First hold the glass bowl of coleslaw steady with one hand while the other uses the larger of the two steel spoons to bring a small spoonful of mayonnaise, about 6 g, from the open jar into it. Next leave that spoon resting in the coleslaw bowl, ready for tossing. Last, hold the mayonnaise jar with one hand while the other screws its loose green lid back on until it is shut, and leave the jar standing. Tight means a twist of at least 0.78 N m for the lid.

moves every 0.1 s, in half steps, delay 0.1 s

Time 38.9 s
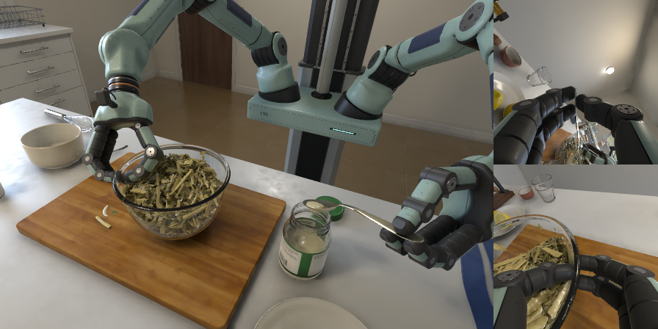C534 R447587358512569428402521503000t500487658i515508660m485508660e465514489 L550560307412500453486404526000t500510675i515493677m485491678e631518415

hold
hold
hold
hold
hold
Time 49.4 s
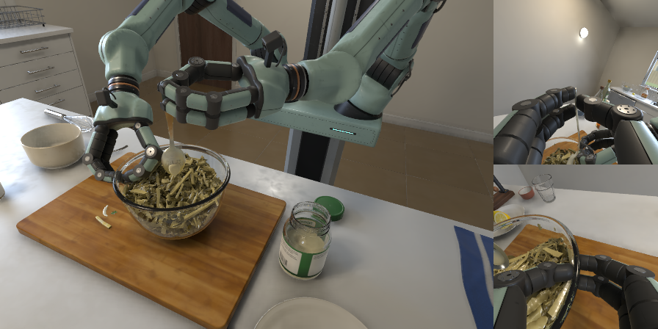C534 R447587358512569428402521503000t500487658i515508660m485508660e465514489 L477538350407500463465464587000t500510676i515493677m485492678e598500434

hold
hold
L502498499
hold
hold
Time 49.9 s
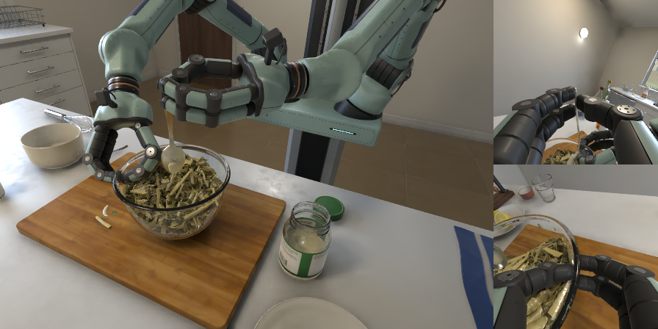C534 R447587358512569428402521503000t500487658i515508660m485508660e465514489 L477537350407500463465464587000t500510676i515493677m485492678e598500434

L500500500
hold
hold
hold
hold
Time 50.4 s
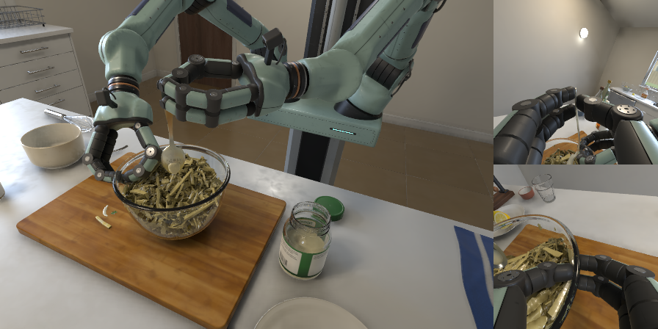C534 R447587358512569428402521503000t500487658i515508660m485508660e465514489 L477537350407500463465464587000t500510676i515493677m485492678e598500434

hold
hold
hold
hold
hold
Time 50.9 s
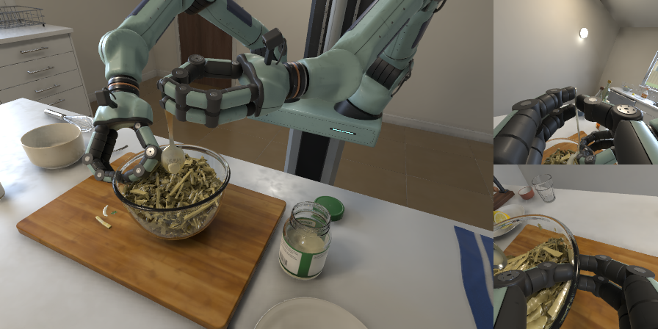C534 R447587358512569428402521503000t500487658i515508660m485508660e465514489 L477537350407500463465464587000t500510676i515493677m485492678e598500434

hold
hold
hold
hold
hold
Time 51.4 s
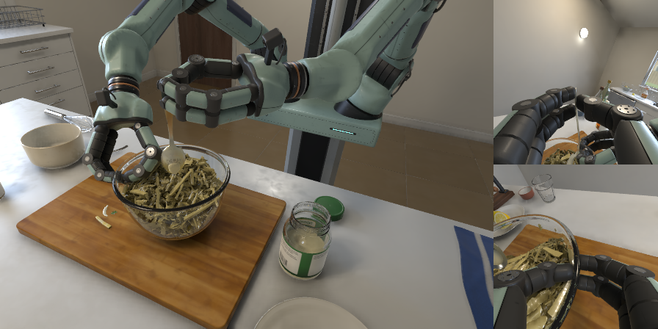C534 R447587358512569428402521503000t500487658i515508660m485508660e465514489 L477537350407500463465464587000t500510676i515493677m485492678e598500434

hold
hold
hold
hold
hold
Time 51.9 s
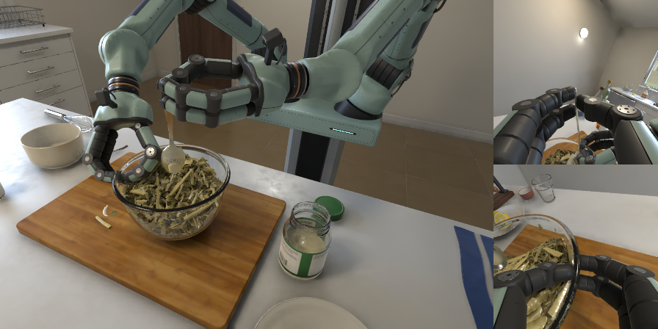C534 R447587358512569428402521504000t500487658i515508660m485508660e465514489 L477537350407500463465464587000t500510676i515493677m485492678e598500434

hold
hold
hold
hold
hold
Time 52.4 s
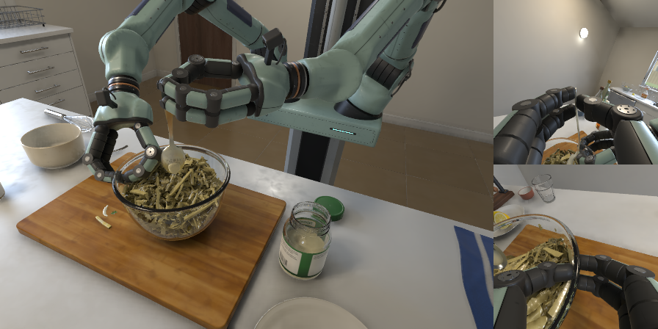C534 R447587358512569428402521504000t500487658i515508660m485508660e465514489 L477537350407500463465464587000t500510676i515493677m485492678e598500434

hold
hold
hold
hold
hold
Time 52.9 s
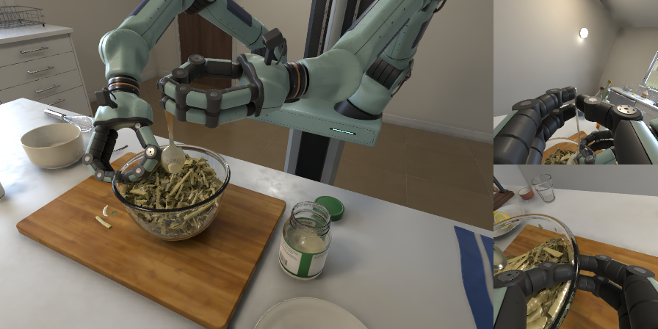C534 R447587358512569428402521504000t500487658i515508660m485508660e465514489 L477537350407500463465464587000t500510676i515493677m485492678e598500434

hold
hold
hold
hold
hold
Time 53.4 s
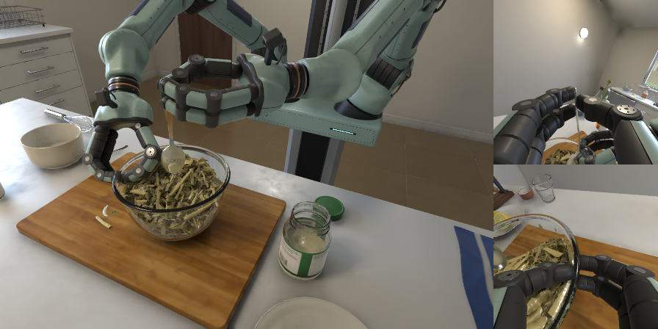C534 R447587358512569428402521504000t500487658i515508660m485508660e465514489 L477537350407500463465464587000t500510676i515493677m485492678e598500434

hold
hold
hold
hold
hold
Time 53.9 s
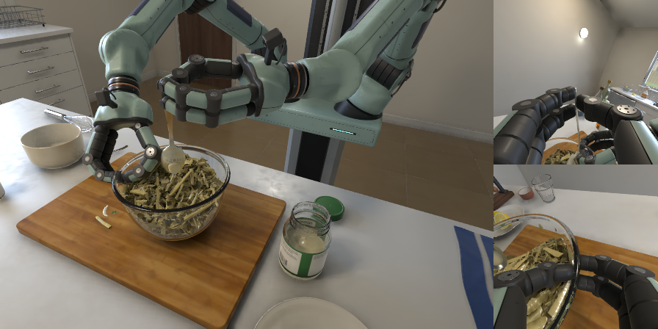C534 R447587358512569428402521504000t500487658i515508660m485508660e465514489 L477537350407500463465464587000t500510676i515493677m485492678e598500434

hold
hold
hold
hold
hold
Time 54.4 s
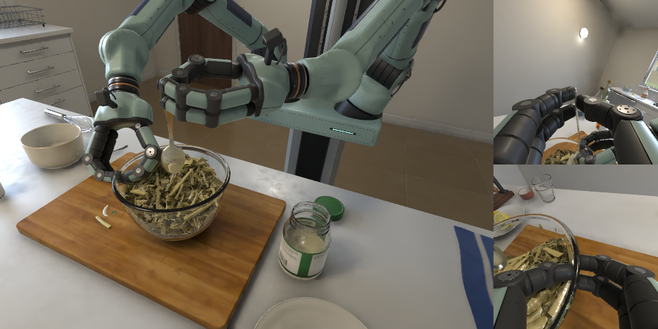C534 R447587358512569428402521504000t500487658i515508660m485508660e465514489 L477537350407500463465464587000t500510676i515493677m485492678e598500434

hold
L501500498502500499500
L503506489509500502500
L506514477518500503500
L509524464531500508500
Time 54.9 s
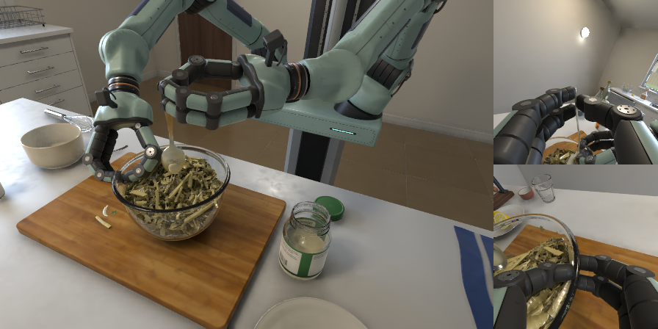C534 R447587358512569428402521504000t500487658i515508660m485508660e465514489 L477539348407501463466458584000t500510676i515493677m485492678e598502432

L511530451542498509500
L514534446548498509500
L512538449548496509500
L512544455548492507500
L510552462547490503500
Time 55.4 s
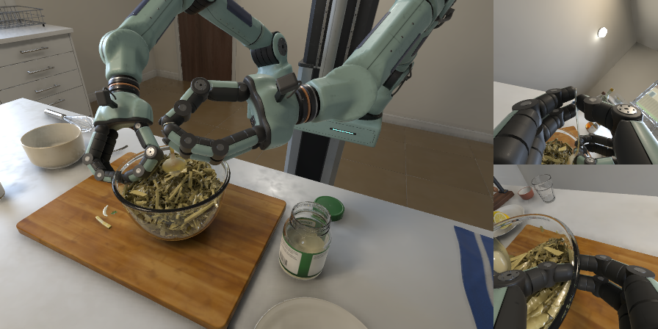C534 R447587358512569428402521504000t500487658i515508660m485508660e465514489 L480549335408509462468426559000t500510676i515493677m485492678e598511425

L509554466546488501500
L510554468546488499500
L509550473541488499500
L507546479537490498500
L504542486532492497500
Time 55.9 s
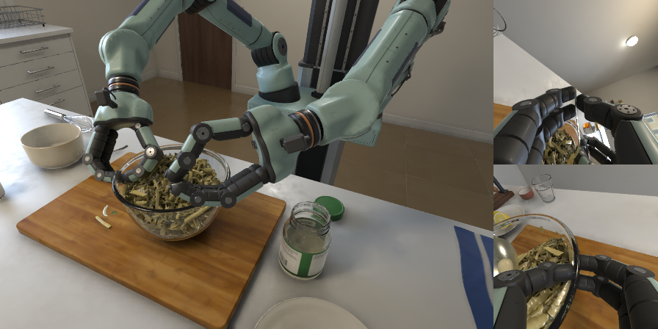C534 R447587358512569428402521504000t500487658i515508660m485508660e465514489 L483563327412525460464410524000t500510676i515493677m485492678e593517424

L503538489526494497500
L503534489522494496500
L503528489519494495500
L504518486512496497500
L506510484506498498500
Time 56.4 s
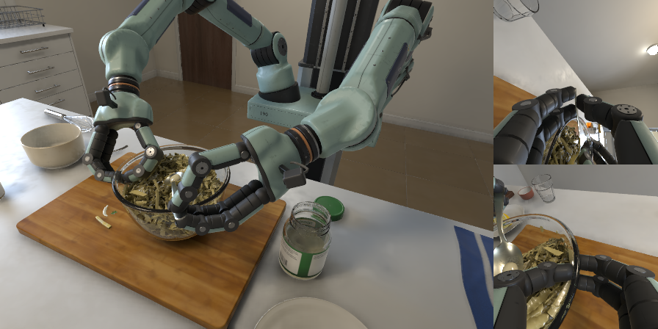C534 R447587358512569428402521504000t500487658i515508660m485508660e465514489 L483571324415535461460408505000t500510676i515492677m485492677e588522424

L507504481t500474486m500525486
L506498484498500501500
L503490489496500501500
L502482493494500500500
L501474498490502501500
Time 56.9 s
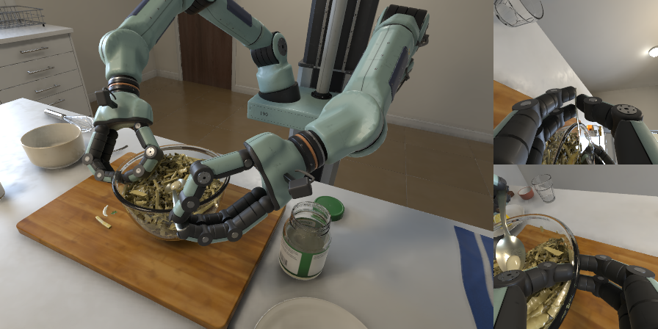C534 R447587358512569428402521504000t500487658i515508660m485508660e465514489 L485570320415535461460409506000t500510676i515493677m485492678e587525422

L501468502488502503500
L500464508487504504500
L497458511485504504500
L498464513487504504500
L498472509490504503500
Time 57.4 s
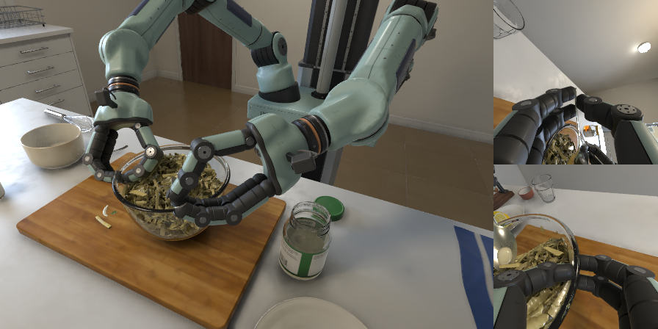C534 R447587358512569428402521504000t500487658i515508660m485508660e465514489 L484560322413527460463409520000t500510676i515493677m485492678e591520423

L499486504494502502500
hold
hold
L502498499
hold
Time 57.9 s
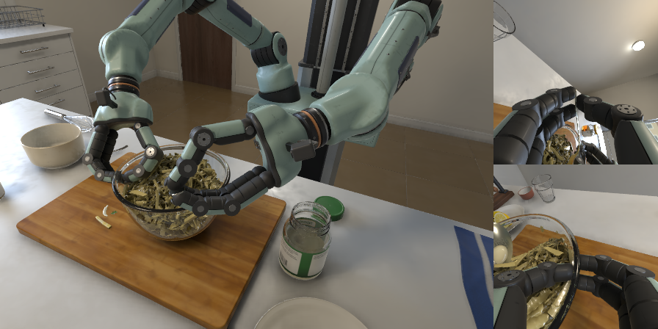C534 R447587358512569428402521504000t500487658i515508660m485508660e465514489 L484559323412526460464409522000t500510676i515493677m485492678e592519423

hold
hold
hold
hold
hold
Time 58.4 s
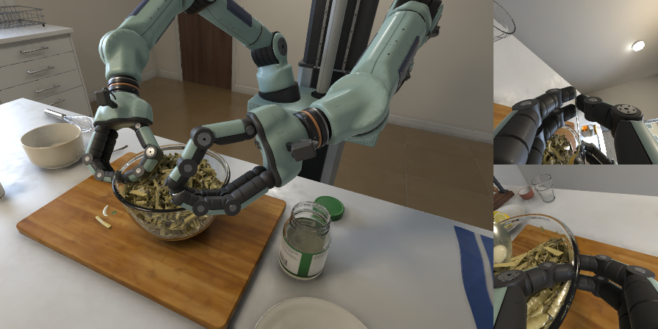C534 R447587358512569428402521504000t500487658i515508660m485508660e465514489 L484559322412526460464409522000t500510676i515493677m485492678e592519423

hold
hold
hold
hold
hold
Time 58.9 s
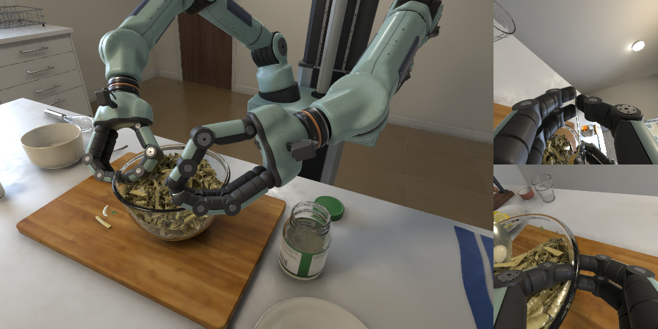C534 R447587358512569428402521504000t500487658i515508660m485508660e465514489 L484559322412526460464409522000t500510676i515493677m485492678e592519423

hold
hold
hold
hold
hold
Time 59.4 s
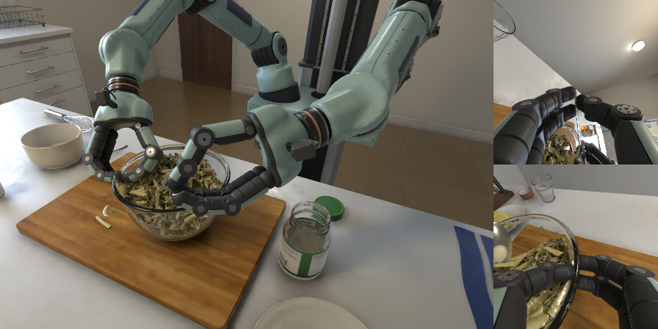C534 R447587358512569428402521504000t500487658i515508660m485508660e465514489 L484559322412526460464409522000t500510676i515493677m485492678e592519423

hold
hold
hold
hold
hold
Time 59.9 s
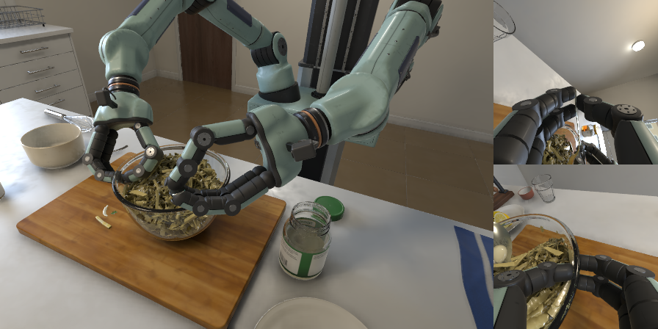C534 R447587358512569428402521504000t500487658i515508660m485508660e465514489 L484559322412526460464409522000t500510676i515493677m485492678e592519423

hold
hold
hold
hold
hold
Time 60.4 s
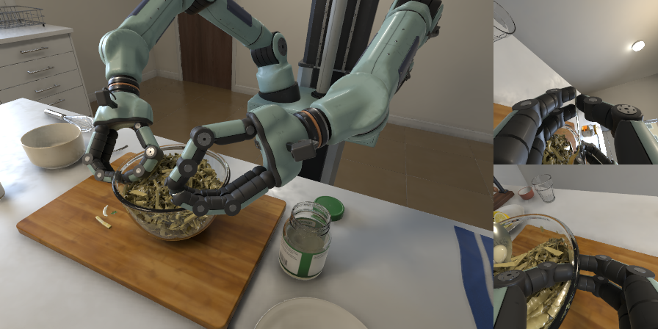C534 R447587358512569428402521504000t500487658i515508660m485508660e465514489 L484559322412526460464409522000t500510676i515493677m485492678e592519423

hold
hold
hold
hold
hold
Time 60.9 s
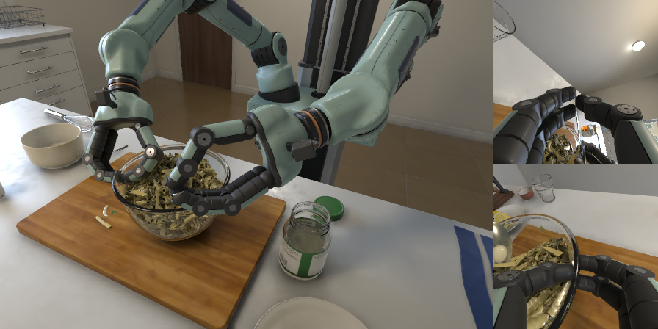C534 R447587358512569428402521504000t500487658i515508660m485508660e465514489 L484559322412526460464409522000t500510676i515493677m485492678e592519423

hold
hold
hold
hold
hold
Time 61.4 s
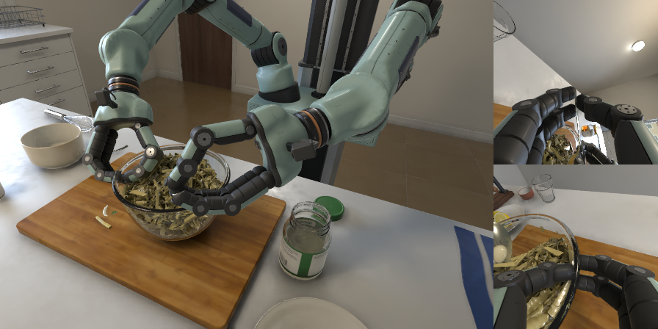C534 R447587358512569428402521504000t500487658i515508660m485508660e465514489 L484559322412526460464409522000t500510676i515493677m485492678e592519423

hold
hold
hold
hold
hold
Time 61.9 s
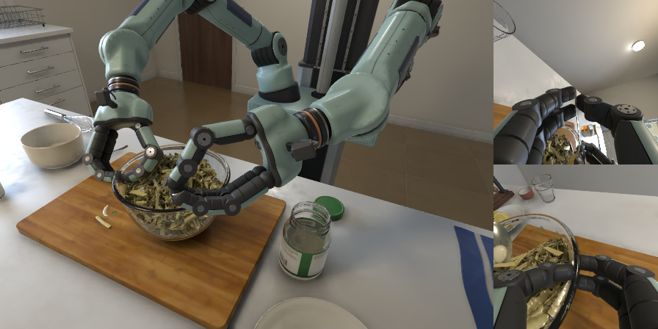C534 R447587358512569428402521504000t500487658i515508660m485508660e465514489 L484559322412526460464409522000t500510676i515493677m485492678e592519423

hold
hold
hold
hold
hold
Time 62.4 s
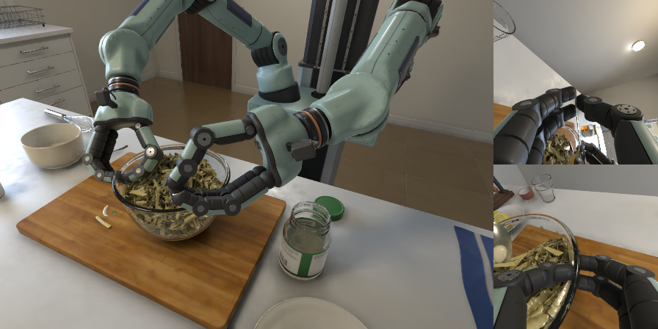C534 R447587358512569428402521504000t500487658i515508660m485508660e465514489 L484559322412526460464409522000t500510676i515493677m485492678e592519423

hold
hold
hold
hold
hold
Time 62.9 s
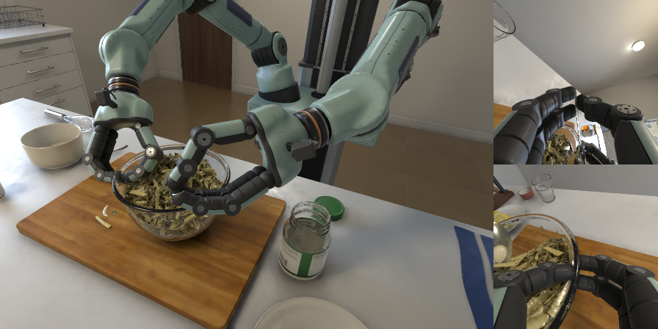C534 R447587358512569428402521504000t500487658i515508660m485508660e465514489 L484559322412526460464409522000t500510676i515493677m485492678e592519423

hold
hold
hold
hold
hold
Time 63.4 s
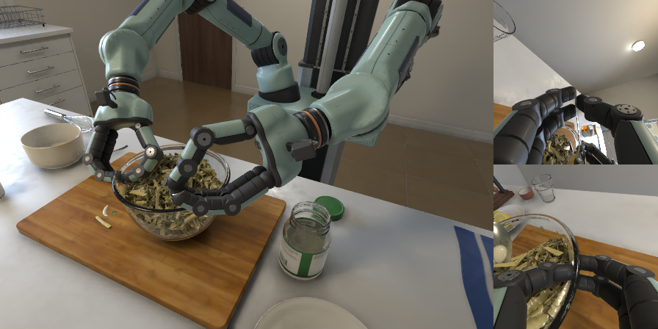C534 R447587358512569428402521504000t500487658i515508660m485508660e465514489 L484559322412526460464409522000t500510676i515493677m485492678e592519423

hold
hold
hold
hold
hold
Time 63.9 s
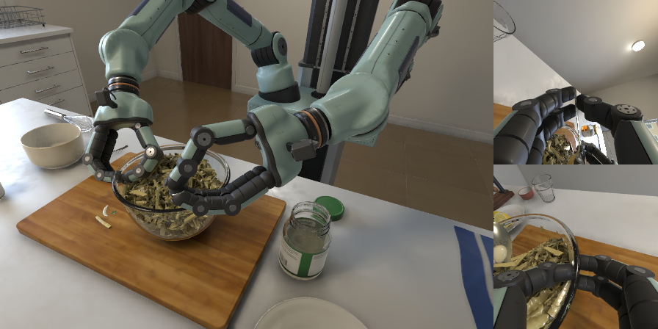C534 R447587358512569428402521504000t500487658i515508660m485508660e465514489 L484559322412526460464409522000t500510676i515493677m485492678e592519423

L502506499504498499500
L501514496506498498500
L500524494509498495500
L502530491513496494500
L500532492515494494500
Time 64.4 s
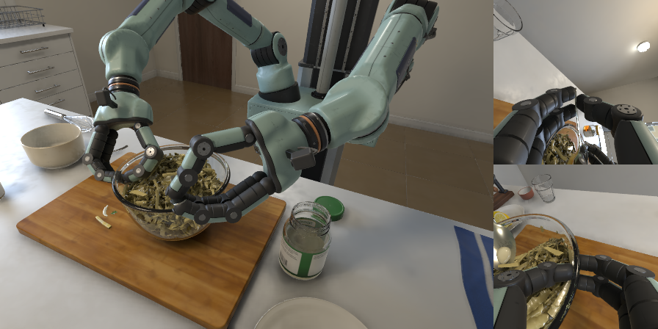C534 R447587358512569428402521504000t500487658i515508660m485508660e465514489 L484564321414531460461409515000t500510676i515493677m485492678e589521423

L500530492515496496500
L500528494513496496500
L503526495512498499500
L502522499511498501500
L502522499511498501500
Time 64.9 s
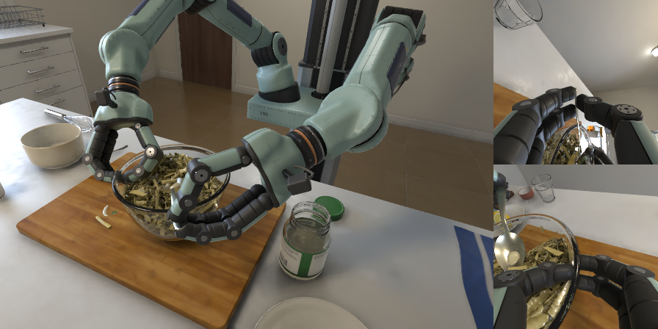C534 R447587358512569428402521504000t500487658i515508660m485508660e465514489 L484571320416537461458409503000t500510676i515493677m485492678e585526422

L501516502509500502500
L499514504509500502500
L498514509509500502500
L497512511507500502500
L499512511507500502500
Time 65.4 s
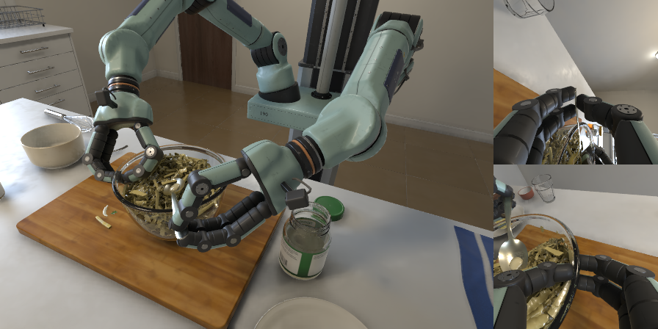C534 R447587358512569428402521504000t500487658i515508660m485508660e465514489 L484575321415539464460409496000t500510676i515492677m485492678e585528422

L500510506507500502500
L499508504507500502500
L499506504
hold
L501500502502500499500
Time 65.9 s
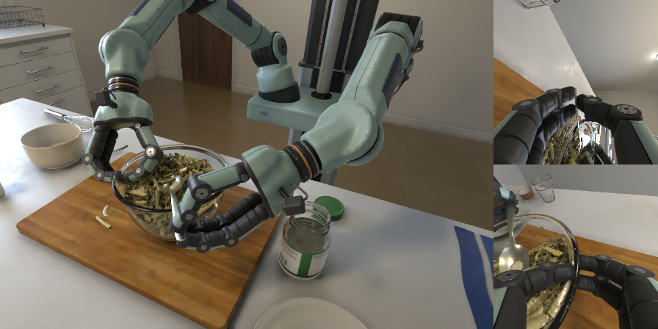C534 R447587358512569428402521504000t500487658i515508660m485508660e465514489 L483577322415539465461408492000t500510676i515492677m485492678e585528422

L500500500
hold
hold
hold
hold
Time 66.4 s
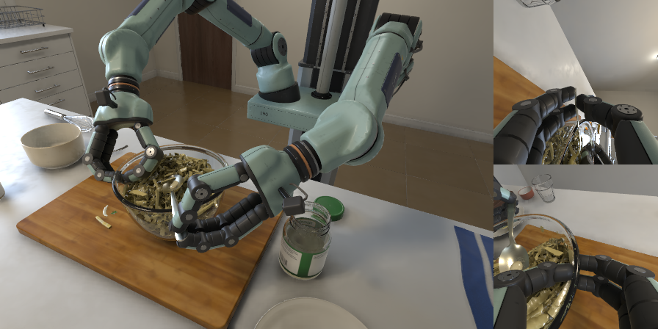C534 R447587358512569428402521504000t500487658i515508660m485508660e465514489 L483578322415540466461408491000t500510676i515492677m485492678e585529422

hold
hold
hold
hold
hold
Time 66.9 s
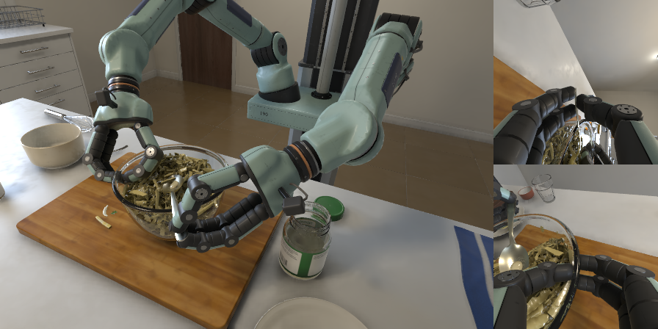C534 R447587358512569428402521504000t500487658i515508660m485508660e465514489 L483578322415540466461408491000t500510676i515492677m485492678e585529422

hold
hold
hold
hold
Lt500473485m500524487
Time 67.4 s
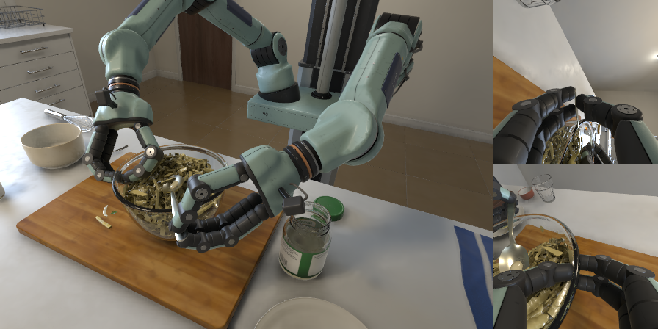C534 R447587358512569428402521504000t500487658i515508660m485508660e465514489 L483577322415540466461408492000t500510676i515492677m485492678e585529422

hold
hold
hold
hold
hold
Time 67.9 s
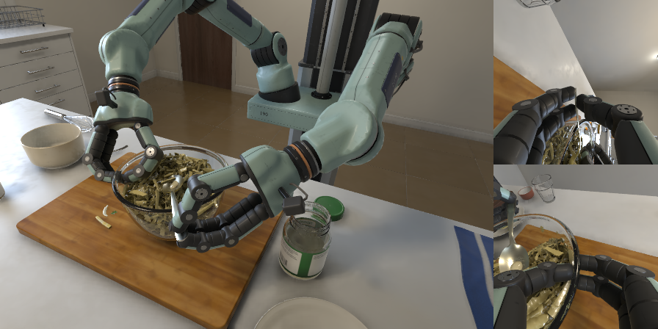C534 R447587358512569428402521504000t500487658i515508660m485508660e465514489 L483577322415540466461408492000t500510676i515492677m485492678e585529422

hold
hold
hold
hold
hold
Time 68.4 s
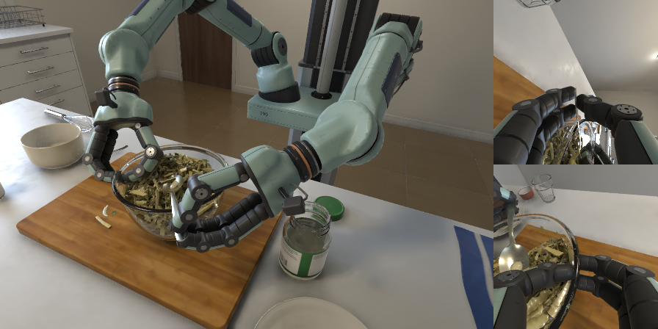C534 R447587358512569428402521504000t500487658i515508660m485508660e465514489 L483577322415540466461408492000t500510676i515492677m485492678e585529422

hold
hold
hold
hold
hold
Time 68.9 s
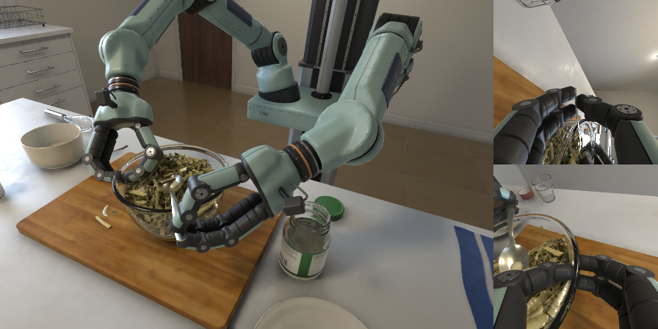C534 R447587358512569428402521504000t500487658i515508660m485508660e465514489 L483577322415540466461408492000t500510676i515492677m485492678e585529422

hold
Rt500518488i500485491m500484491 Lt500480490i500517492m500519491
Rt500511492i500492494m500491494 Lt500493497i500506497m500507497
Rt500498497i500505498m500505498 Lt500501500i500499500m500499500
Rt500489501i500514500m500514500
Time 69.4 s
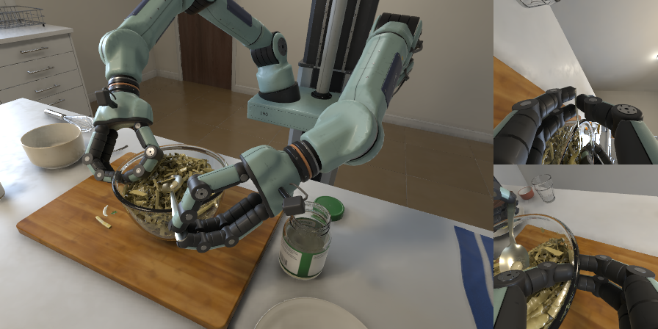C534 R447587358512569428402521504000t500487658i515509659m485509659e465514489 L483577322415540466461408492000t500511676i515491678m485491678e585529422

Rt500486503i500516501m500516501 Lt500501500
R500498500t500487503i500513502m500513502 Li500500499m500500499
Rt500491501i500506501m500505501 Lt500502499i500498499m500498499
Ri500501500 Lt500507500i500492500m500492500
Rt500497499 Lt500513500i500488500m500488500
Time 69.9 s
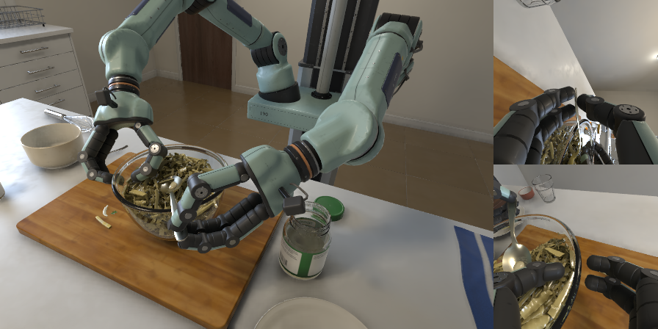C534 R447587358512569429402521504030t500471659i515524660m485524660e465514489 L483577322415540466461408491008t500516676i515486677m485486678e585529422

Lt500511501i500489501
Rt500500499 Lt500505500
Rt500501500 Lt500501500
Rt500502501 Li500499500
Rt500502501
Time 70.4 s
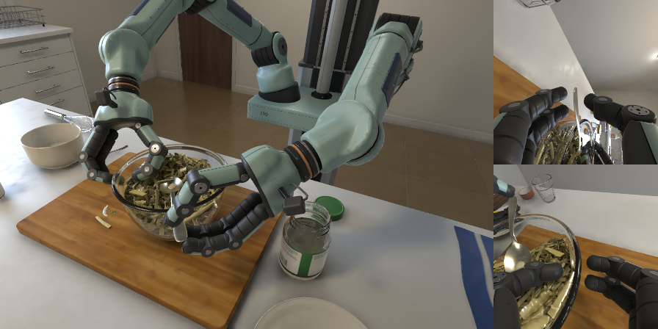C534 R447587358512569429402521504029t500472658i515524660m485524660e465514489 L483577322415540466461408491024t500524676i515478678m485478678e585529422

Rt500502501
Rt500502500
Rt500502500
Rt500502500
hold
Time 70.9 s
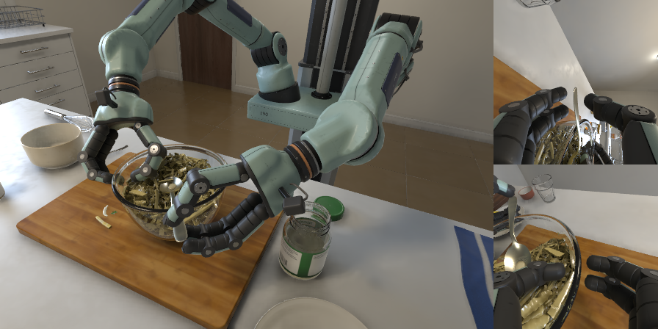C534 R447587358512569429402521504026t500475659i515524660m485524660e465514489 L483577322415540466461408491024t500524676i515478678m485478678e585529422

hold
hold
hold
hold
hold
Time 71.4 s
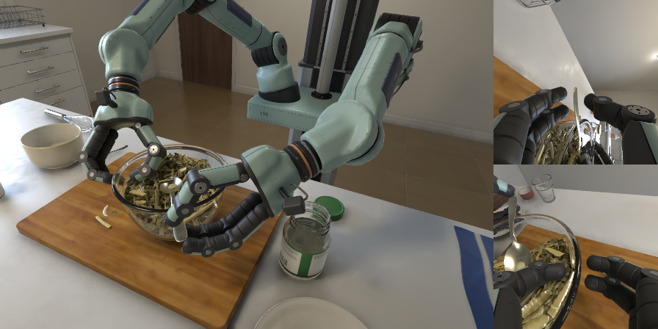C534 R447587358512569429402521504026t500476659i515524660m485524660e465514489 L483577322415540466461408491024t500524676i515478678m485478678e585529422

hold
hold
Rt500499500
hold
hold
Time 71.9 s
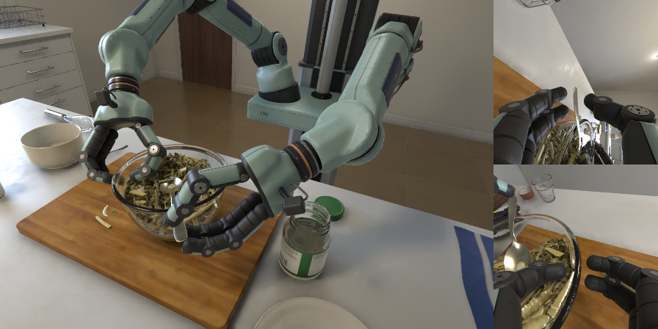C534 R447587358512569429402521504026t500475659i515524660m485524660e465514489 L483577322415540466461408491024t500524676i515478678m485478678e585529422

hold
hold
hold
hold
hold
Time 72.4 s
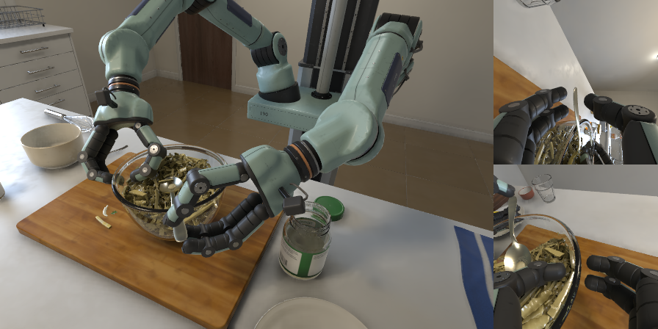C534 R447587358512569429402521504026t500475659i515524660m485524660e465514489 L483577322415540466461408491024t500524676i515478678m485478678e585529422

hold
hold
hold
hold
hold
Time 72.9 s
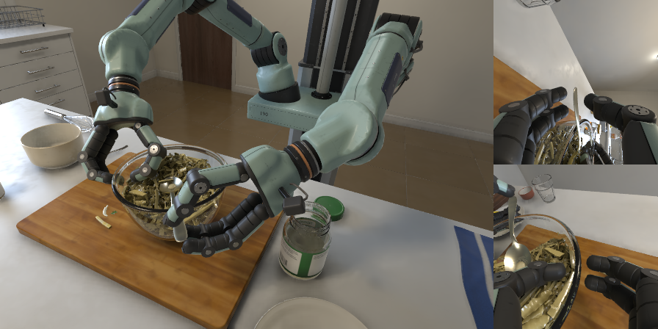C534 R447587358512569429402521504026t500475659i515524660m485524660e465514489 L483577322415540466461408491024t500524676i515478678m485478678e585529422

hold
hold
hold
hold
hold
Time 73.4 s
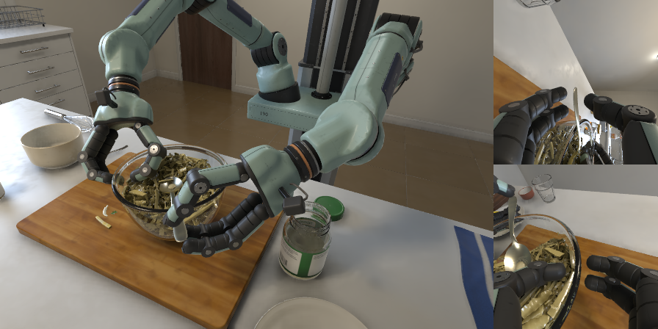C534 R447587358512569429402521504026t500475659i515524660m485524660e465514489 L483577322415540466461408491024t500524676i515478678m485478678e585529422

hold
hold
hold
hold
hold
